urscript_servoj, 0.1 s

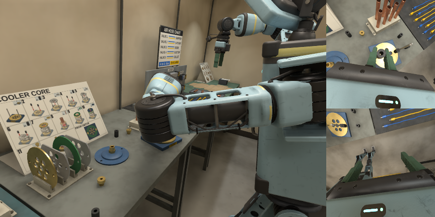R joints 4 128 21 114 129 -86 31, 339 -369 405, 0 0 -100, 0 -100 0, 110. L joints 83 27 -79 103 54 -59 34, 522 -11 191, 47 -48 -74, -71 -71 1, 21. Torso joints 507. Base. Camera 115 758 493, 41 -85 -32, -88 -46 9
servoj([0.0731, 2.2303, 0.3660, 1.9832, 2.2559, -1.4944, 0.5480]) # right
rq_move(0) # right
servoj([1.4452, 0.4643, -1.3861, 1.7928, 0.9387, -1.0376, 0.5964]) # left
rq_move(207) # left
set_torso([0.507])
set_base([0.000, 0.000, 0.0000])

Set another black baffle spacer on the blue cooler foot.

servoj([1.4340, 0.4630, -1.3907, 1.7870, 0.9269, -1.0277, 0.5953]) # left
rq_move(230) # left
set_base([0.000, 0.000, 0.0001])
